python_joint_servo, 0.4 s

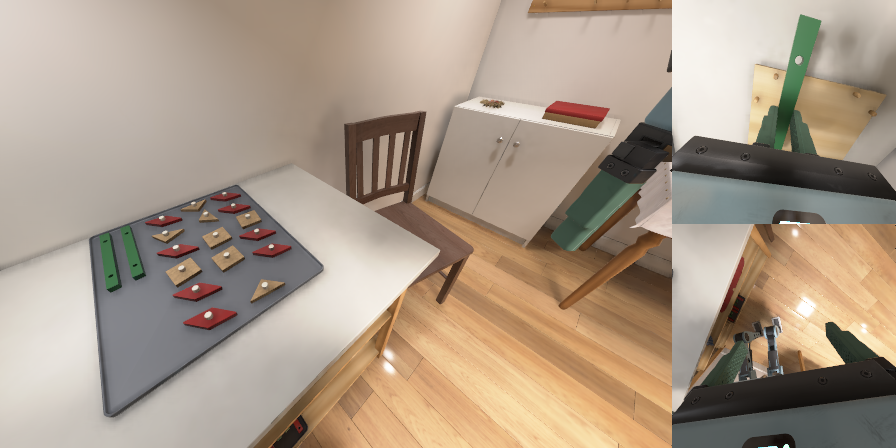R joints 151 58 -76 117 -58 114 -112, 385 -277 275, 0 0 -100, 0 -100 0, 110. L joints 135 113 -90 111 -90 101 45, 281 609 79, 0 -1 -100, -73 68 -1, 19. Torso joints 292. Base. Head 0 41. Camera 233 1 421, 75 1 -66, 1 -100 0
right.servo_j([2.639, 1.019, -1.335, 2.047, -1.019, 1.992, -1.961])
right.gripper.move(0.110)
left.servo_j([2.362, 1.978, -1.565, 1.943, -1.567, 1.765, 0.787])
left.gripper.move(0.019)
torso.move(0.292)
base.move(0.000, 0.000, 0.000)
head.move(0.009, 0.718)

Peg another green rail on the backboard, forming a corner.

right.servo_j([2.632, 1.020, -1.334, 2.050, -1.023, 1.990, -1.961])
left.servo_j([2.278, 2.030, -1.516, 1.680, -1.600, 1.726, 0.472])
left.gripper.move(0.000)
torso.move(0.294)
